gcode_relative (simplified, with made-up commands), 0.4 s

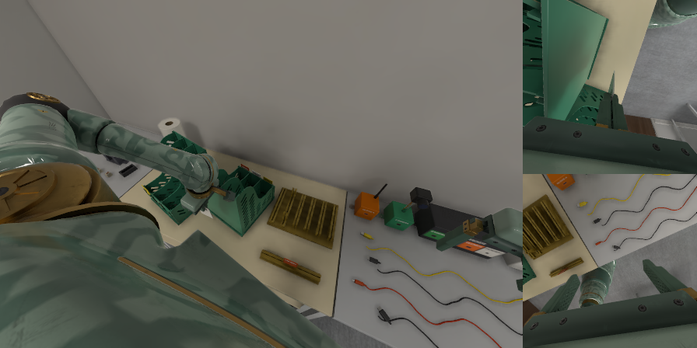R 407 -234 386, 0 0 -100, 0 -100 0, 110. L 221 384 237, -3 24 -97, -99 -17 -1, 1. Base. Head 36 48. Camera 87 47 741, 54 39 -74, 59 -81 0

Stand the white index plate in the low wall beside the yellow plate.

T2 G91 G1 X-23.3 Y107.8 Z-2.3 A0.3 B0.9 C-9.0 S0.0
